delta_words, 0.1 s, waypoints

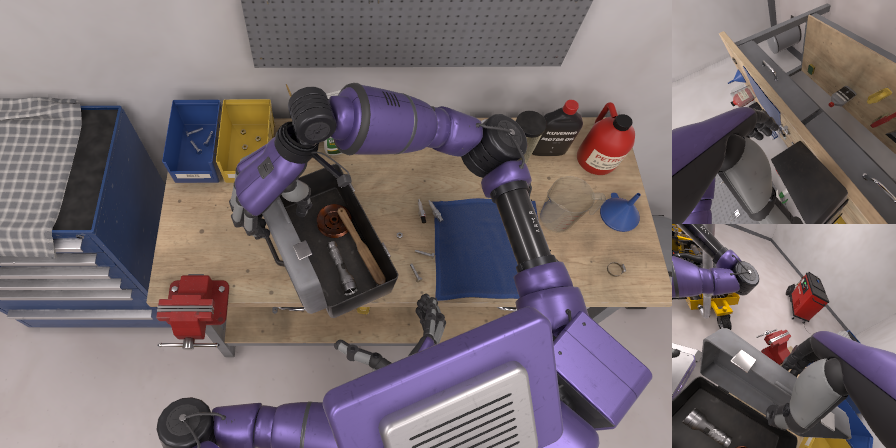R -144 1200 621, 13 99 7, -90 15 -40, 75, tips 27 34 218, 37 136 219, 7 135 219, -22 135 213, -48 136 191. L 101 1418 422, -51 26 82, -86 -23 -46, 168, tips 26 43 201, 36 -207 201, 7 -207 202, -22 -208 195, -49 -203 164. Camera 1509, -1 89 45, 100 1 0

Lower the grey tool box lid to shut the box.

R right 42 up 10 away 19 tipnear 3 tipleft 4 close 35t502528495i499485498m500493498r500495499l500499500 L away 1 tipaway 0t500500500i500500500m499501500r500501501l499499499
